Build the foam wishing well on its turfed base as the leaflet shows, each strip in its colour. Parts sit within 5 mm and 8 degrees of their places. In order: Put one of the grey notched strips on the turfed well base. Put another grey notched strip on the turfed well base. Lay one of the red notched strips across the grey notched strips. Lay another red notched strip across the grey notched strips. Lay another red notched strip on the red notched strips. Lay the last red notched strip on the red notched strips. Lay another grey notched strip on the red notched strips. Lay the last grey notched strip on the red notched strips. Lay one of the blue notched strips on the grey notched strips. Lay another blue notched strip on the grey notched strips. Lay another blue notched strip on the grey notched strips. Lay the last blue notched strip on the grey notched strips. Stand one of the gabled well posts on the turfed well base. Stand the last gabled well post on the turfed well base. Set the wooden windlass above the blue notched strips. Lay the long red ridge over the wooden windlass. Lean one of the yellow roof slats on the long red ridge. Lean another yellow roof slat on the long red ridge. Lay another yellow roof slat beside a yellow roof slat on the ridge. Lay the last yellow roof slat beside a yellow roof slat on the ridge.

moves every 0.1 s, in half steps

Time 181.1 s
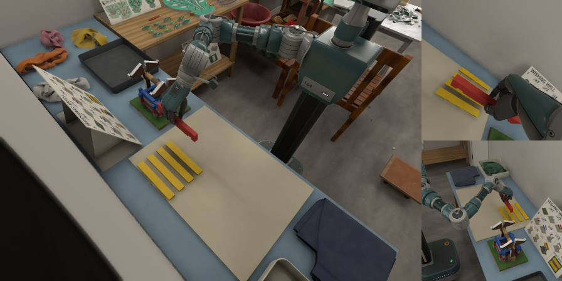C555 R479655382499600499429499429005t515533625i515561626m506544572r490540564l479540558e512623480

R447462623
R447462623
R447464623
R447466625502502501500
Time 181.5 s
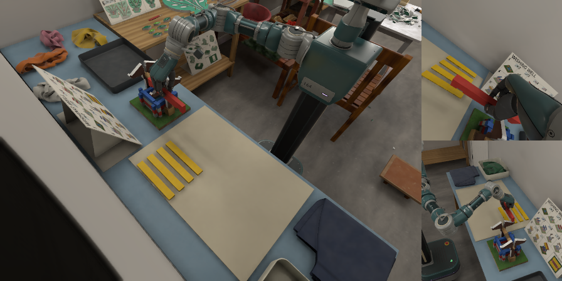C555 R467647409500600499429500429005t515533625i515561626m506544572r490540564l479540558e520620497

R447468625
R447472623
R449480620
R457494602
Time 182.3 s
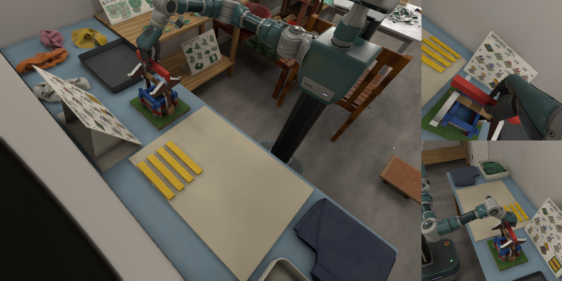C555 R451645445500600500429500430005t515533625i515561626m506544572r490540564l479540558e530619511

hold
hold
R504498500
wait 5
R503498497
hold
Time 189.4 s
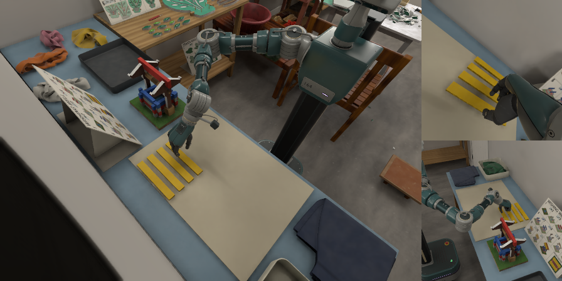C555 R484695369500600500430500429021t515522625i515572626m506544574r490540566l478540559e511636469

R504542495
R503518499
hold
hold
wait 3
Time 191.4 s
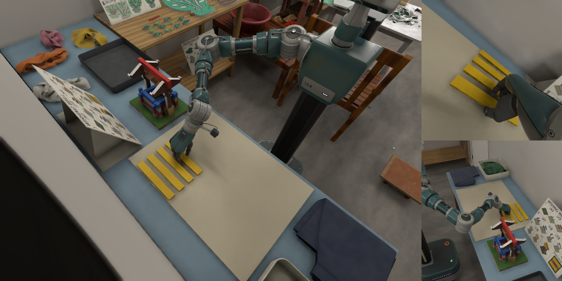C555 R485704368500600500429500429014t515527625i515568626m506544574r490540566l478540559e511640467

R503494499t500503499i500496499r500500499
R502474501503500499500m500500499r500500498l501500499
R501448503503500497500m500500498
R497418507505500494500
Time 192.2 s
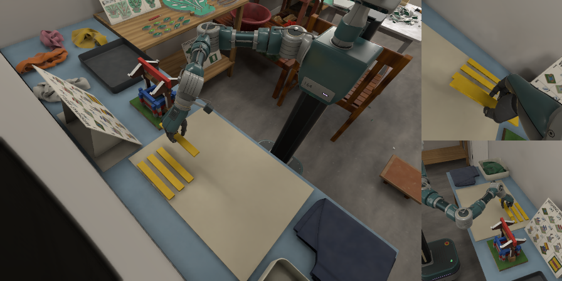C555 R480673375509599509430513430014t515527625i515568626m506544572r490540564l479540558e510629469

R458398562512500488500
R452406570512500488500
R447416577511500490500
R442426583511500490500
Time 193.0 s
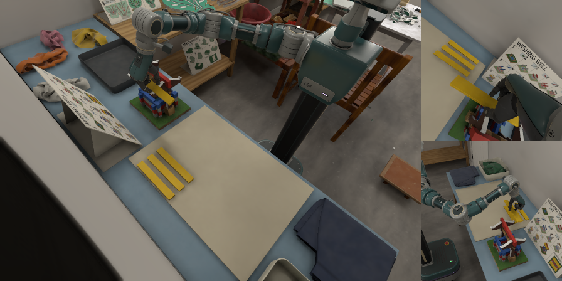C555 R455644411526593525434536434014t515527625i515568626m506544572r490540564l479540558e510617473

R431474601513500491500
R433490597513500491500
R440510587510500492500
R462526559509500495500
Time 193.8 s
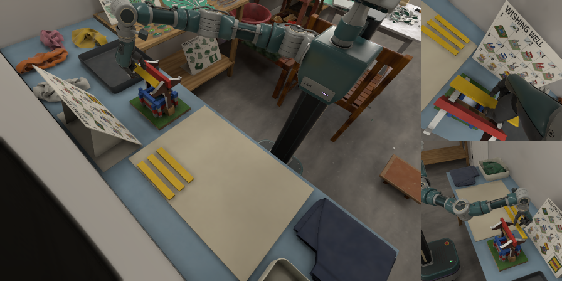C555 R440647433533588533438547438014t515527625i515568626m506544572r490540564l479540558e509613468

hold
hold
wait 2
R504504500
R505510498497500501500
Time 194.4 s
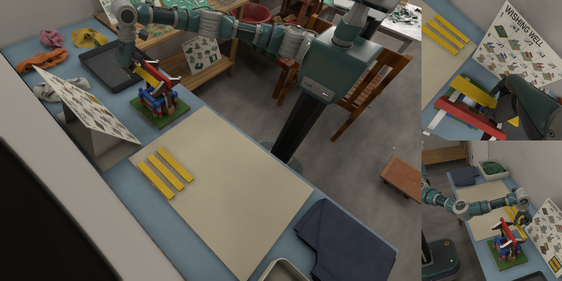C555 R440647433533588533437547438014t515527625i515568626m506544572r490540564l479540558e509613468

R505516498
R504522500498500499500
R504526500
R504528500
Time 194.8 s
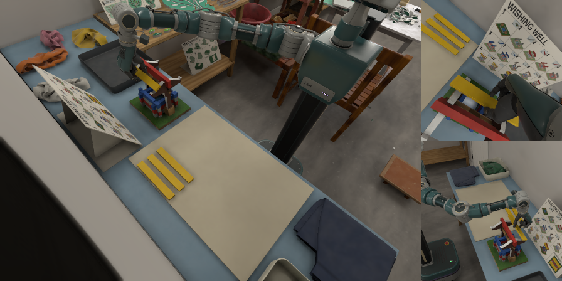C555 R440652433534589532438547437014t515527625i515568626m506544572r490540564l479540558e509616469

R504522500
R504516500
R504510500
R503506499
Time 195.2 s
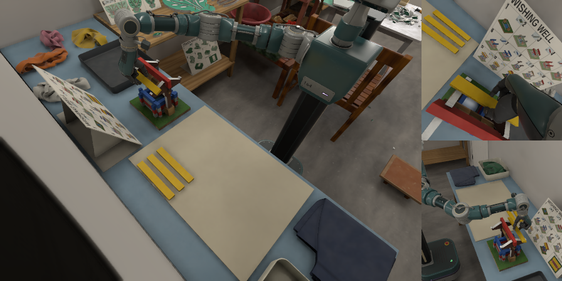C555 R440656433534589532438546437014t515527625i515568626m506544572r490540564l479540558e509618470

R502504501
hold
R504498500
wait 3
Rt500502500i500499500
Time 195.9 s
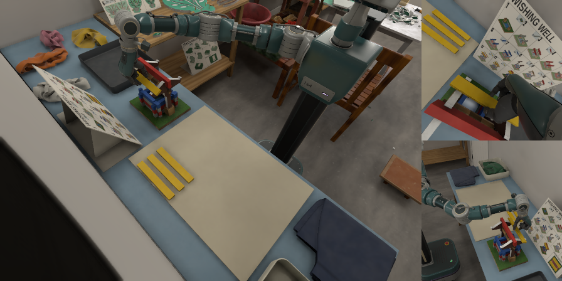C555 R440657433534589532438546437014t515527625i515568626m506544572r490540564l479540558e509618470

Rt501500500i500499500
Rt500499500i500501500
Rt500498500i500502500
Rt500498500i500503500
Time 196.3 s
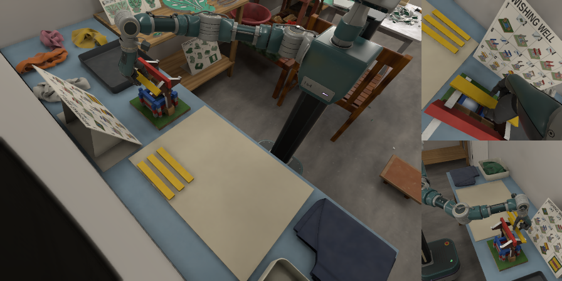C555 R440657433534589532438546437017t515525625i515570626m506544572r490540564l479540558e509618470

Rt500497500i500503500
Rt500496500m500500501r500500501l500500501
Rt500497499m500500502
Rt500499499r500500501
Rr500500501
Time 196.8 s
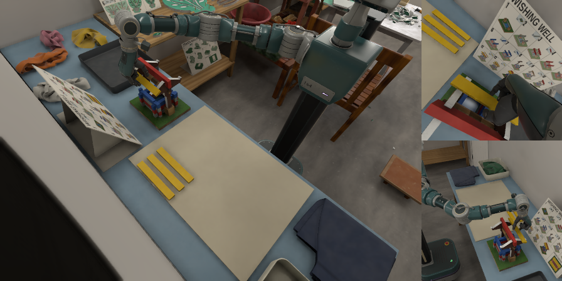C555 R440657433534589532438546437022t515521624i515572626m506543573r490540565l479540559e509618470

R502486496
R496464485499500502500
R506458459495500506500l500499501
R527472422491500509500e500492496
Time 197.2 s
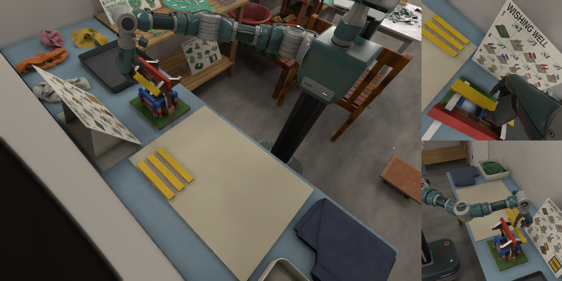C555 R440652429532590530437544436021t515522624i515572626m506543574r490540566l479539559e509616467

R545500402490500513500
R556524394488500512500
R559544397486500511500
R560554398486500511500
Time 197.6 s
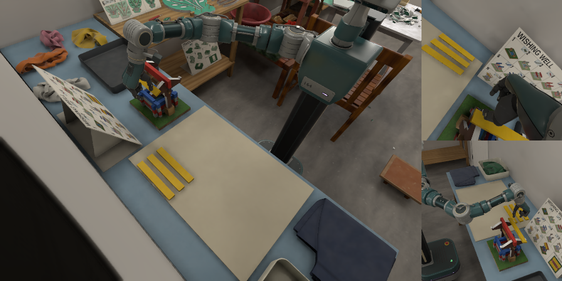C555 R449656407524594523433533433021t515522624i515572626m506543574r490540566l479539560e509620470

R561558402487500514500
R560562404487500514500
R559564406485500513500e498526486
R558568408486500511500
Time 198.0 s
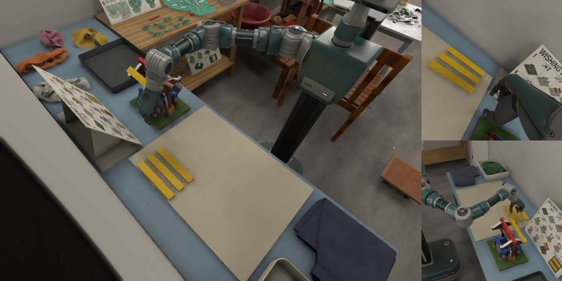C555 R460669386514598515431520431021t515522624i515572626m506544574r490540566l479539560e509626469

R557572410486500511500
R556576411485500513500
R553578419487500514500
R549580428488500512500
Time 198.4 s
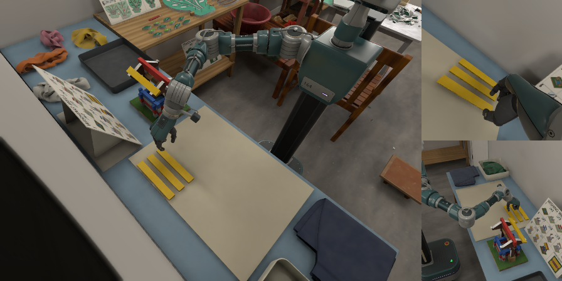C555 R471685367505600505430507429021t515522624i515572626m506544574r490540566l479539560e509634462

R538574447489500510500
R522560471492500507500e505528485
R509538491e503512495
R503516499
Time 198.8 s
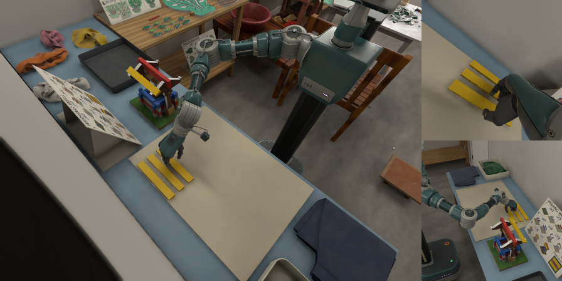C555 R476699359500600500430500429021t515522624i515572626m506544574r490540566l479539560e510639458

hold
R504498500
hold
hold
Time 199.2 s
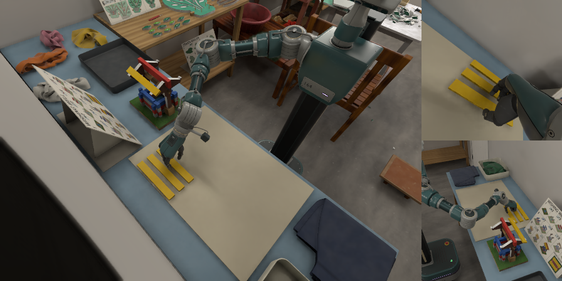C555 R476699359500600500430500429021t515522624i515572626m506544574r490540566l479539560e510640458

hold
R503506499
R504512500502500501500
R504518500
R502518501
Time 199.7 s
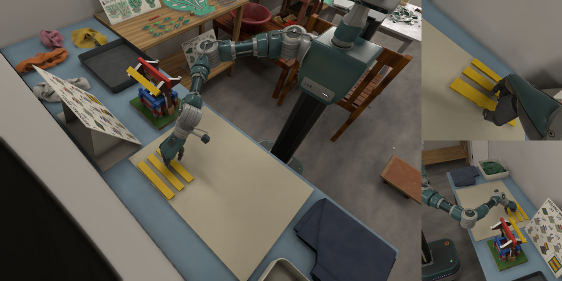C555 R476701359500600501430500429021t515522624i515572626m506544574r490540566l479539560e510641457

R502516501
R502512501
hold
hold
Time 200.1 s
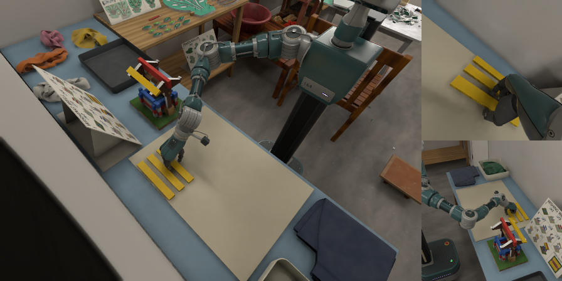C555 R476704359500600501430500429021t515522624i515572626m506544574r490540566l479539560e511642457

Ri500500499
hold
Rt500502500i500496500
Rt500504500
Rt500504500i500496500
Rt500504500i500494500
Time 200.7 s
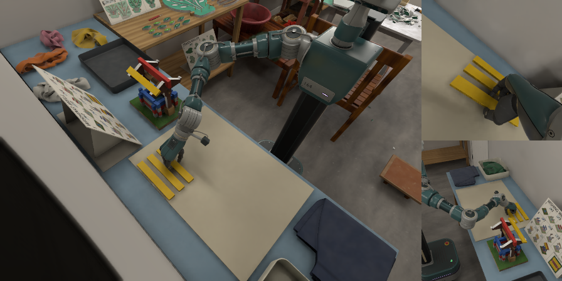C555 R476704359500600501430500429016t515525624i515568626m506544574r490540566l479539560e511642457

Rt500503500
Rt500501500i500498500
R503496499i500499499m500500499r500500499l500501499
R504474502499500502500r500500498l500501498
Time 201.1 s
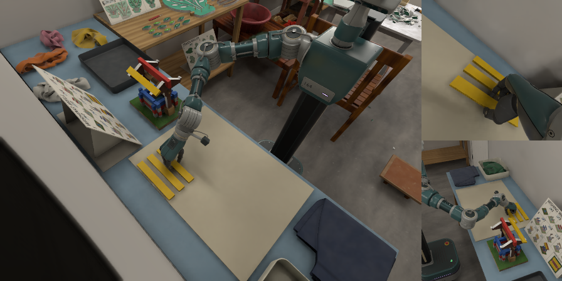C555 R476704359500600501430500429015t515525624i515567626m506544574r490540566l479539560e511642457

R503446503497500503500t500504499i500497499m500500498
R502414514495500506500
R502394525492500507500
R499382541491500509500r500501499e499452559
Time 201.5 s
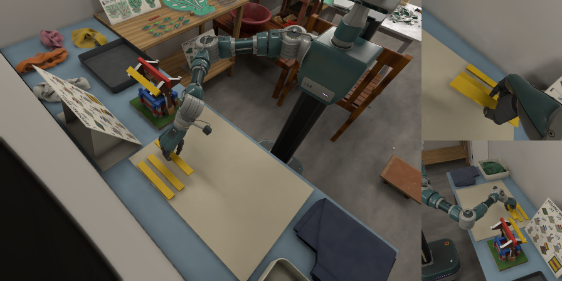C555 R476688362496600497430495429014t515526624i515567625m507544572r490540564l478540558e510636463

R495386557491500509500t500502500
R494392574490500511500l501500499
R493400587489500510500
R490408597490498508500
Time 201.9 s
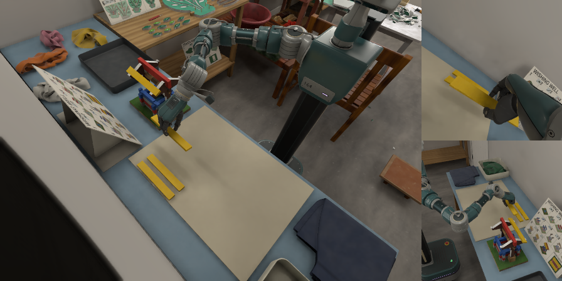C555 R474665377488599489430484430015t515525624i515566625m507544572r490541563l479540557e512628481

R490418603491500509500
R489428610491500509500
R489436614490500508500
R487442618489500510500
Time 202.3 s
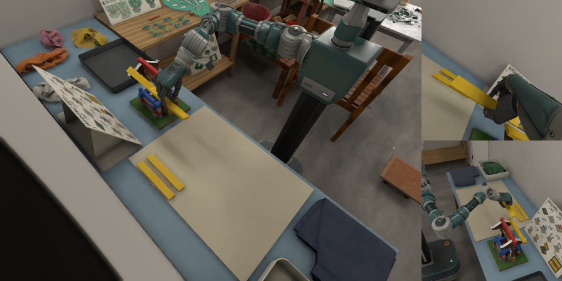C555 R471649399482597482432474432015t515525624i515566625m507544572r490541563l479540557e523621503

R486450621490500511500
R487458624491500509500
R486466626490500508500e590482577
R485476628489500510500e591490566
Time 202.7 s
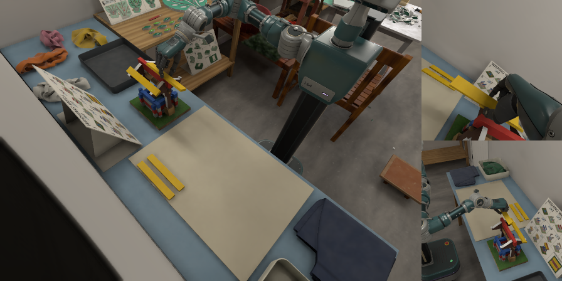C555 R467640426474593475434464434015t515525624i515566625m507544572r490541563l479540557e541616521

R484486629489500510500e590496557
R485506623491500509500e582504547
R487524609491500509500e565516532
R492538569e541524521
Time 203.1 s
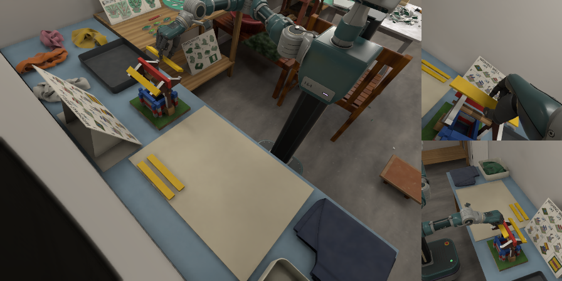C555 R463641451468589468437455437015t515525624i515566625m507544572r490541563l479540557e558617531

R498544532498500504500e522520510
R500528504499500502500
hold
R502500496
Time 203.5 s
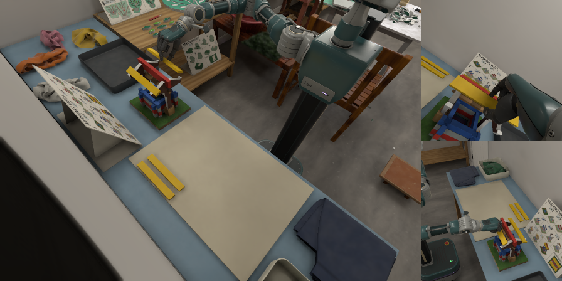C555 R463647456467588466438453438015t515525624i515566625m507544572r490541563l479540557e561619533

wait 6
R502498496
hold
hold
hold
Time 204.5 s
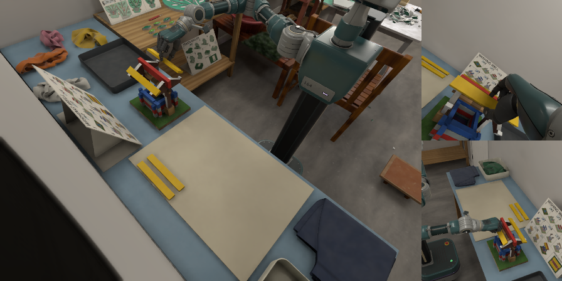C555 R463647455467588467438453438015t515525624i515566625m507544572r490541563l479540557e561619533

R500504496
R496510494503498499500
R498518495
R499526497
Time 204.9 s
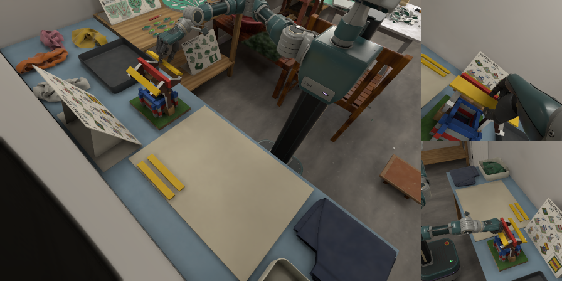C555 R462650455468589467438454437015t515525624i515566625m507544572r490541563l479540557e560619532

R503530499
R503528499
R503522499
R503516499
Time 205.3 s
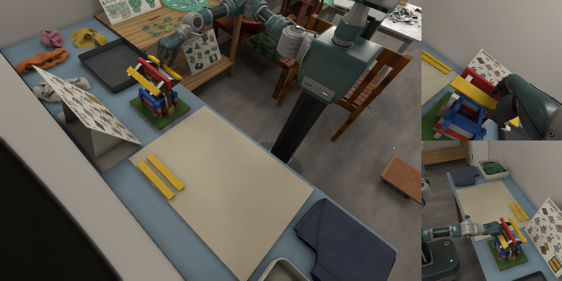C555 R462656455468589467438454437015t515525624i515566625m507544572r490541563l479540557e560620532

R503512499
R503508497
hold
hold
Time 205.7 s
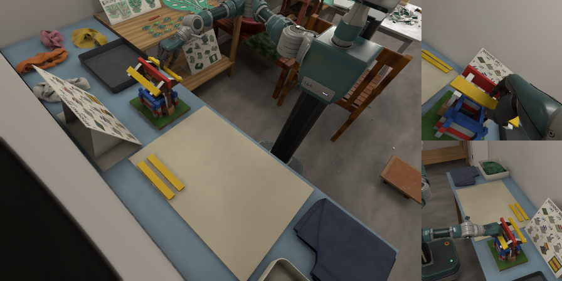C555 R462657455467589467438454437015t515525624i515566625m507544572r490541563l479540557e560620532

R501500498
hold
hold
hold
Rt500502500i500499500
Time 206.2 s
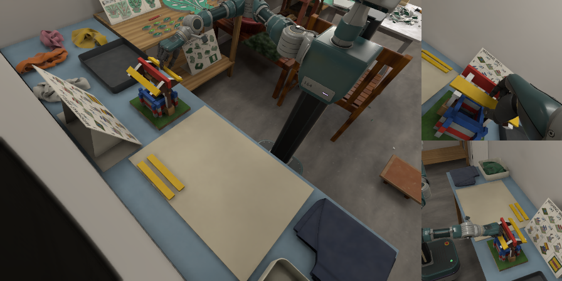C555 R462657455468589467438454437015t515525624i515567625m507544572r490541563l479540557e559620532

Rt500501500i500499500
Rt500499500i500501500
Rt500498500i500502500
Rt500497500i500503500
Rt500497500i500503500
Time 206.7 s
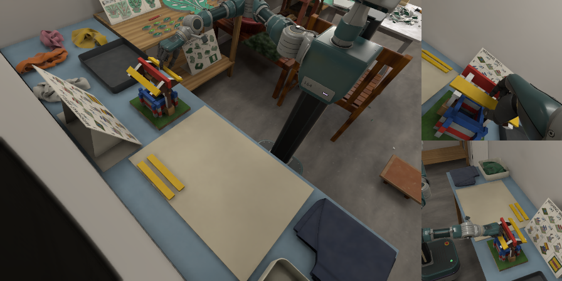C555 R462657455468589467438454437018t515523625i515569626m507544572r490541563l479540557e559620532

Ri500503500m500500501r500500501l500500501
Rm500500502r500500502l500500502
hold
hold
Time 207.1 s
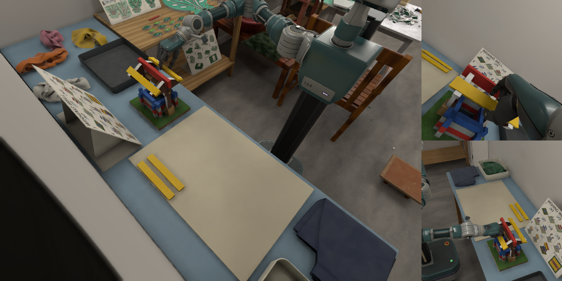C555 R462657455468589467438454437021t515522625i515572626m507544573r490541565l479540559e559620532

R504484500501500498500r500499501
R510458502m500500501
R513432486503500497500
R509416451507500494500
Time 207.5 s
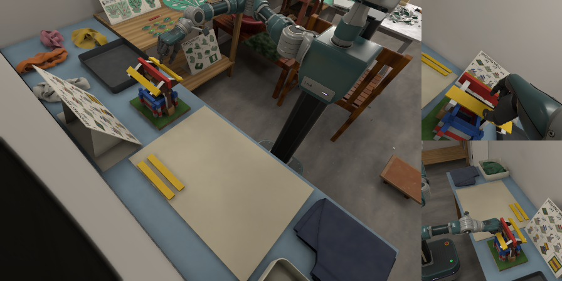C555 R463647453469590469437456436022t515521625i515572626m507543574r490540566l479540559e560618532

R506432410509500491500
R504468381510500489500
R504502367511500490500
R505524366510500492500
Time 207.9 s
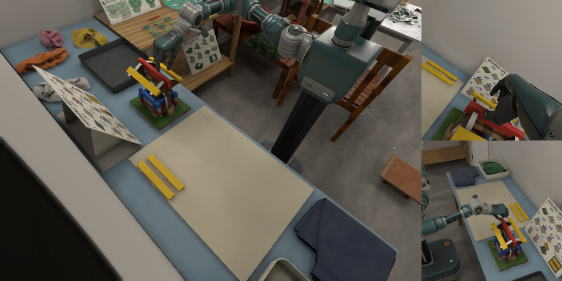C555 R464642429476594476434466433022t515521625i515572626m507543574r490540566l479540559e544615523

R508538369509500491500
R509546372509500491500
R507552375509500491500
R507558380509500491500
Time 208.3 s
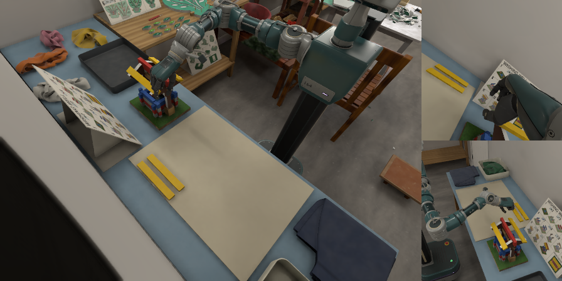C555 R465653402483597482432476431022t515521625i515572626m507543574r490540566l479540559e525621505

R508562383510500492500e436530400
R507566384510500492500e445526395
R506568386508500493500
R507576389509500491500
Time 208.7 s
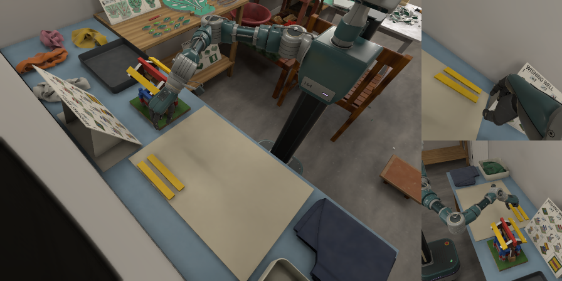C555 R466668378490599489431485429022t515521625i515572626m507543574r490540566l479540559e513627483

R506580392510500492500
R507584395510500492500
R507588404508500493500
R506592417508500493500
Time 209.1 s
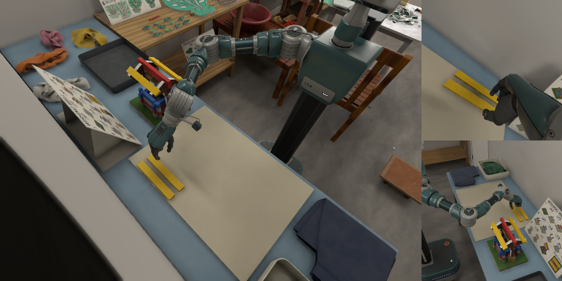C555 R467686357497600497430496429022t515521625i515572626m507543574r490540566l479540559e509635458

R502584439507502494500e506530419
R503568466504502495500e507522451
R502544490
R502520501
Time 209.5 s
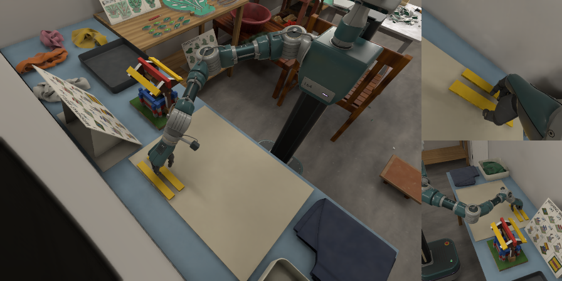C555 R467699350500600500429500429022t515521625i515572626m507544574r490540566l479540559e510640447

R502502501
hold
hold
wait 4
R503498503
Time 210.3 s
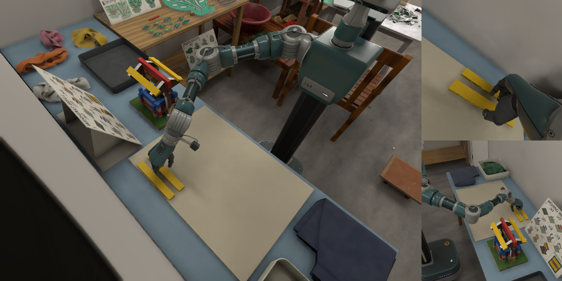C555 R467699350500600500429500429022t515521625i515572626m507544574r490540566l479540559e511641447

hold
hold
hold
R502506501502500501500
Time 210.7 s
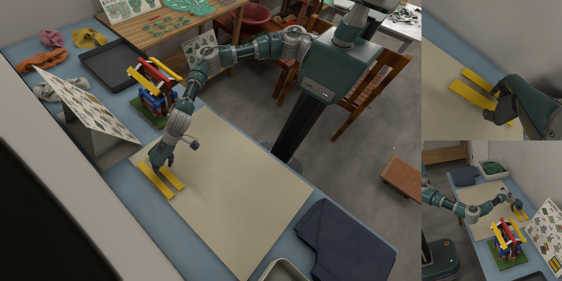C555 R467699351500600500429500429022t515521625i515572626m507543574r490540566l479540559e510641447

R501512503
R501516503502498501500
R501516503
R504516502
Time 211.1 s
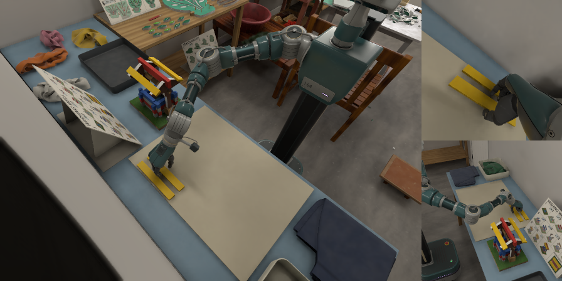C555 R467703351500600501430500428022t515521625i515572626m507544574r490540566l479540559e511642447

R504512502
R503506499
hold
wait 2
Rt500506500i500495500
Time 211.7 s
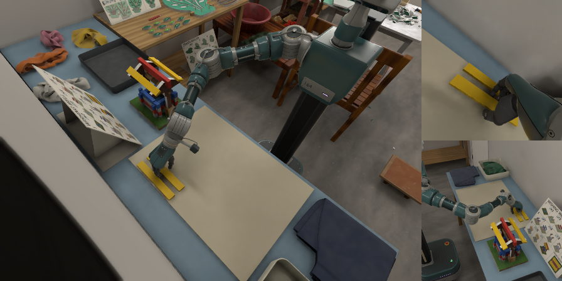C555 R467704351500600501430500429022t515521625i515572626m507544574r490540566l479540559e511643446

hold
Rt500506500i500494500
Rt500505500i500494500
Rt500503499i500497499
Rm500500498r500500499l500500499
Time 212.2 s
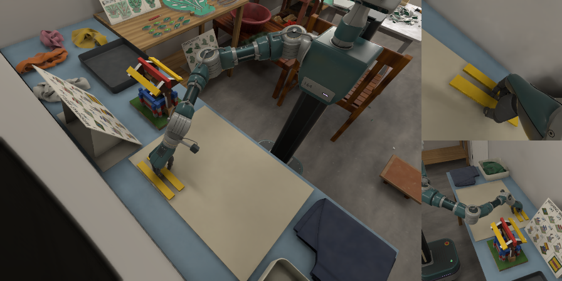C555 R467704351499600501430500428014t515526625i515567626m507544574r490540566l479540559e511643446

R502486505r500501498
R500460509503500499500m500500498
R493432530503502497500
R487414558505500494500
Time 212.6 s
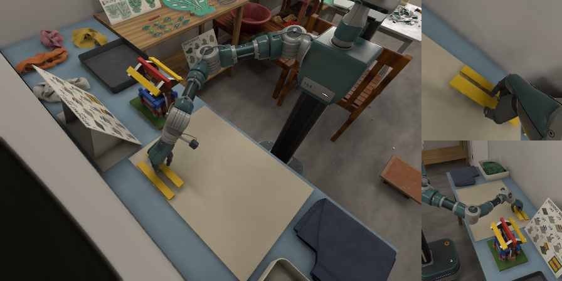C555 R466697354500600502430502429014t515526624i515567625m507544572r490541564l479540558e510640449

R478406585508500493500
R474406598509500491500e493452563
R474410605510500489500e497452563
R473412606510500489500e503460561
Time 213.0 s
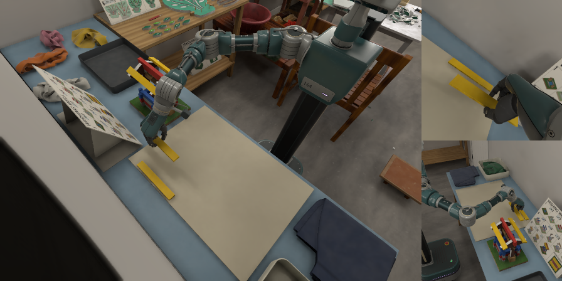C555 R461678374507599508430510429014t515526624i515567625m507544572r490541564l479540558e509630463

R472414608510500492500e505464555
R470418612510498492500e506464549
R469420614509498491500
R469422614509500491500
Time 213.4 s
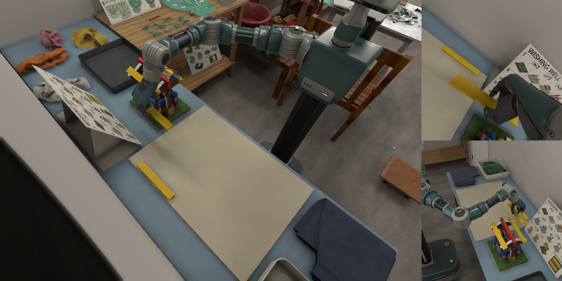C555 R455661397513598514431519430014t515526624i515567625m507544572r490541564l479540558e510623475

R471424615511500490500
R470428616511500490500
R470436618510500492500
R470446618510500492500
